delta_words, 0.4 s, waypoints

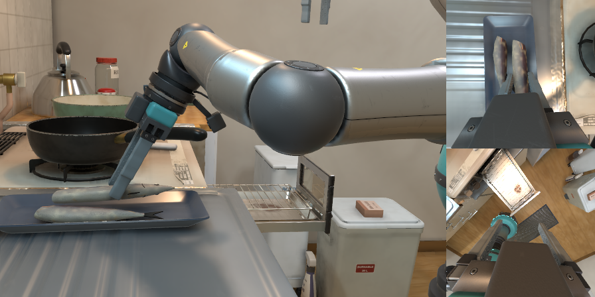R 206 -48 1188, 0 100 0, 60 0 80, 80. L -147 219 719, -47 88 -4, -23 -8 97, 32. Camera 1061, 1 21 98, 100 -4 0

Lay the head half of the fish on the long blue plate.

L right 1 down 10 away 1 tipaway 0 close 2
